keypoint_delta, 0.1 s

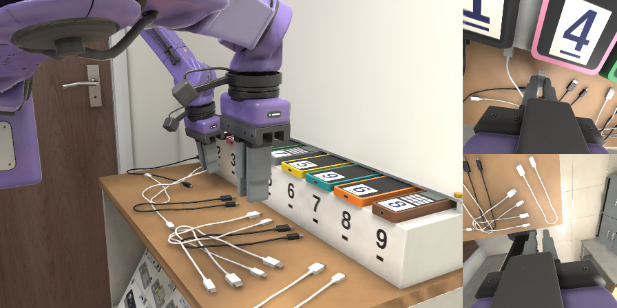R 27 214 584, 0 100 0, 46 0 -89, 14. L -51 332 1061, 14 99 9, 55 0 -83, 15. Base. Camera 387, 0 27 96, 100 0 0

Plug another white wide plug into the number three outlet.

R500500500500501500500501500 L521512504495500508514500485 B500500500
